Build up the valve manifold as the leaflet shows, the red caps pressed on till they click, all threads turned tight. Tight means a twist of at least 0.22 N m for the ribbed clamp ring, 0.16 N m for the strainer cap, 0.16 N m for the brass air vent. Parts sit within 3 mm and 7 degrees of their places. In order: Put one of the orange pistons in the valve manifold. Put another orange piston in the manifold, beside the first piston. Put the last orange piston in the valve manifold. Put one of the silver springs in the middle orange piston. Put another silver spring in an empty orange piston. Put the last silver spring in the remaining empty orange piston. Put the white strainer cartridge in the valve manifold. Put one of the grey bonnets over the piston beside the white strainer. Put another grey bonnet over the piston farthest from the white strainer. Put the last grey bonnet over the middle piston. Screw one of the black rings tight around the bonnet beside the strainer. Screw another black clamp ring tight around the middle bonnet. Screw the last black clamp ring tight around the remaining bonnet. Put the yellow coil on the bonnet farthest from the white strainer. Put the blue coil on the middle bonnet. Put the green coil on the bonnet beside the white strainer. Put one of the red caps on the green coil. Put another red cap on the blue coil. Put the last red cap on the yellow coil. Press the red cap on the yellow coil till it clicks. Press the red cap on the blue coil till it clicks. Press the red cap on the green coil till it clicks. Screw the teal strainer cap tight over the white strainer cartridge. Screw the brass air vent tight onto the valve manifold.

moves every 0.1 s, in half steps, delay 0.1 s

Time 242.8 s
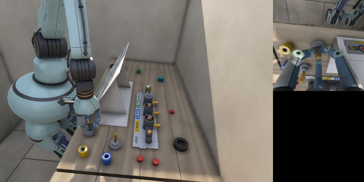C533 R461621368500600500546500589008t500489646i511506647m490506646e443481404

R509480496
R520462492
R538450482
R558444477
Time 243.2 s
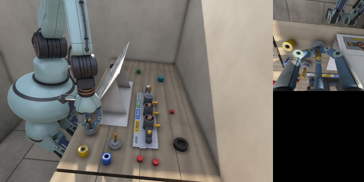C533 R463617367500600499546500589007t500489646i510506646m490505646e442480407

R574440470
R582440469
R587450476t500511494i484490490m514492491
R591462485t500513493i483489488m516491490
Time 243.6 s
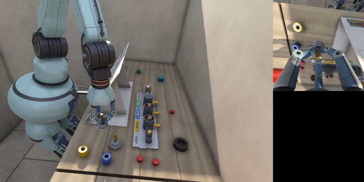C533 R478604361500600499546501589007t500489646i510506646m490505646e442479410

R589476501t500515492i481488487m518490488
R587486519
R583496535t500512493i484490489m515492491
R581502545t500510495i487491492m512494493
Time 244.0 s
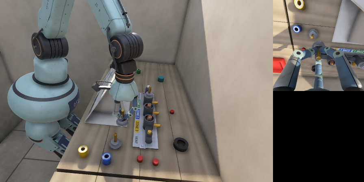C533 R497598361500600500546501589006t500489646i510506646m491505646e448482409

R577506553
R573508553t500511494i485491490m513493492
R565510549t500510495i486491491m512494493
R556510542
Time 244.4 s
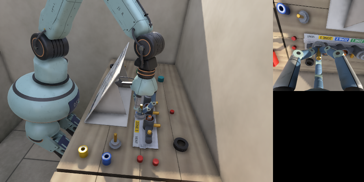C533 R514599372500600499546501589007t500489646i510506646m491505646e455486412

R538510530
R522510517
R511506506
hold
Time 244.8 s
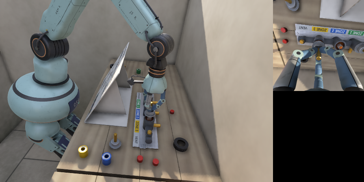C533 R523601379500600499546501589007t500489646i510506646m491505646e460489413

hold
hold
hold
R498504501
R498510501
